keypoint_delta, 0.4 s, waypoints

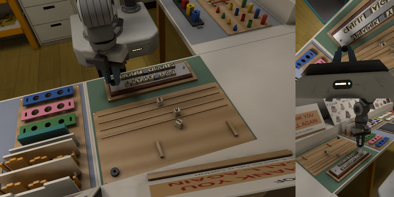R -135 481 498, 0 100 0, 96 0 -28, 20. Camera 1349, -5 75 66, 100 6 0

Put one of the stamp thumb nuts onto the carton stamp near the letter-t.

R493507522518501492482501511
